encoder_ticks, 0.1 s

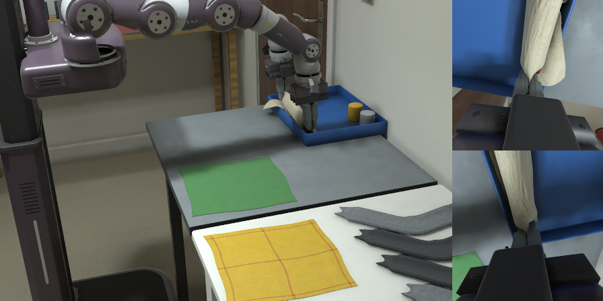R joints -5 101 -22 46 0 51 -85, 635 -136 50, 7 0 -100, 100 1 7, 6. L joints -10 102 -17 36 -1 55 -80, 636 91 51, 7 0 -100, -100 0 -7, 7. Torso joints 814. Base. Camera 21 -1671 766, 21 88 -43, 97 -25 -5
1987,3201,1795,2570,2045,2628,1082,6,1936,3205,1853,2462,2039,2675,1142,7,814,0,0,2048

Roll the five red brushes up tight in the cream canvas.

1987,3219,1801,2535,2045,2640,1082,5,1935,3220,1857,2439,2040,2679,1142,0,814,0,0,2048
